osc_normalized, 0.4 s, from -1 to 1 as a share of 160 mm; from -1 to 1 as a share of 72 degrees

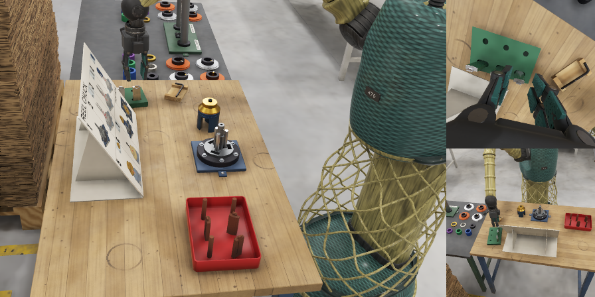R 756 -539 116, 1 0 -100, -99 17 -1, 42. Camera 1306 867 906, -45 -67 -58, -86 50 10

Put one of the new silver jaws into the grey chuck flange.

[-0.003, -0.010, -0.161, 0.000, 0.000, 0.000, 0.25]
